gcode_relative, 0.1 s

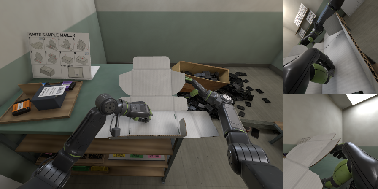R 647 -196 913, 20 89 -42, 67 19 72, 78, tips 15 0 124, 21 93 125, 4 93 125, -13 94 122, -28 95 107. L 465 -2 866, 26 -17 -95, -15 97 -21, 0, tips 14 -44 121, 20 -55 124, 4 -57 125, -12 -59 122, -28 -61 109. Base. Head 1 42. Camera 103 1 1359, 74 2 -67, 2 -100 0

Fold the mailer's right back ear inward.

T1 G91 G1 X-1.2 Y0.2 Z1.5 A-0.4 B-1.5 C0.8 S78.6
T2 G91 G1 X0.0 Y0.0 Z0.0 A0.0 B0.0 C0.0 S1.7
